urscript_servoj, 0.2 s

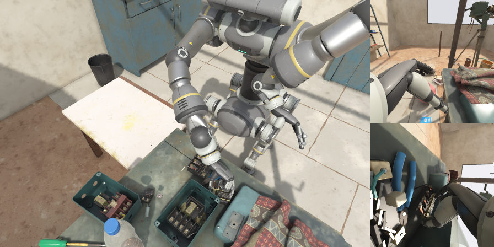R joints 131 -9 -120 57 -38 15 85, 786 249 22, 61 27 -74, -40 92 0, 32, tips 12 9 104, 12 71 106, 5 38 53, -8 35 47, -18 35 43. L joints 9 147 18 144 71 -91 -149, 583 337 169, 62 30 -72, 33 -94 -11, 81, tips 13 10 103, 18 -89 104, 3 -89 105, -11 -90 102, -24 -88 86. Torso joints 84. Camera 1102 382 739, -50 -45 -74, -64 76 -2
servoj([2.2883, -0.1498, -2.0875, 0.9940, -0.6634, 0.2626, 1.4764]) # right
rq_move(153) # right
set_thumb([0.012, 0.009, 0.104]) # right
set_index([0.012, 0.071, 0.106]) # right
set_middle([0.005, 0.038, 0.053]) # right
set_ring([-0.008, 0.035, 0.047]) # right
set_little([-0.018, 0.035, 0.043]) # right
servoj([0.1501, 2.5592, 0.3096, 2.5099, 1.2410, -1.5954, -2.6033]) # left
rq_move(0) # left
set_thumb([0.013, 0.010, 0.103]) # left
set_index([0.018, -0.089, 0.104]) # left
set_middle([0.003, -0.089, 0.105]) # left
set_ring([-0.011, -0.090, 0.102]) # left
set_little([-0.024, -0.088, 0.086]) # left
set_torso([0.084])

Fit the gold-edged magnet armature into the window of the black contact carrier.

servoj([2.2892, -0.1475, -2.0809, 0.9962, -0.6857, 0.2668, 1.4936]) # right
rq_move(198) # right
set_thumb([0.013, 0.014, 0.104]) # right
set_index([0.013, 0.066, 0.105]) # right
set_ring([-0.009, 0.036, 0.047]) # right
servoj([0.1544, 2.5588, 0.3098, 2.5108, 1.2423, -1.5960, -2.6046]) # left
